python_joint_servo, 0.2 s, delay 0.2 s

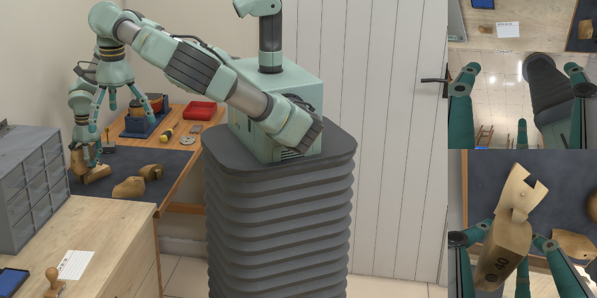R joints -57 147 -1 89 -41 39 34, 490 -442 85, 0 0 -100, -69 73 0, 32, tips 0 -58 146, 4 5 147, -6 5 146. L joints 128 18 -97 87 -96 120 -62, 450 51 433, 0 0 -100, 0 -100 0, 142, tips 0 82 147, 71 -41 147, -71 -41 147. Torso joints 418. Base. Camera 657 1464 1001, -29 -86 -43, -94 33 -3
right.servo_j([-0.993, 2.563, -0.020, 1.551, -0.712, 0.677, 0.589])
right.gripper.move(0.032)
right.move_thumb(0.000, -0.058, 0.146)
right.move_index(0.004, 0.005, 0.147)
right.move_middle(-0.006, 0.005, 0.146)
left.servo_j([2.234, 0.309, -1.685, 1.511, -1.667, 2.102, -1.080])
left.gripper.move(0.142)
left.move_thumb(0.000, 0.082, 0.147)
left.move_index(0.071, -0.041, 0.147)
left.move_middle(-0.071, -0.041, 0.147)
torso.move(0.418)
base.move(0.000, 0.000, 0.000)

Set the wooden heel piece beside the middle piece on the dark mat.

right.servo_j([-1.107, 2.559, 0.132, 1.396, -0.814, 0.783, 0.731])
right.gripper.move(0.037)
right.move_thumb(0.000, -0.028, 0.142)
right.move_index(-0.024, -0.014, 0.122)
right.move_middle(0.021, -0.012, 0.123)
left.servo_j([2.234, 0.311, -1.683, 1.516, -1.667, 2.101, -1.075])
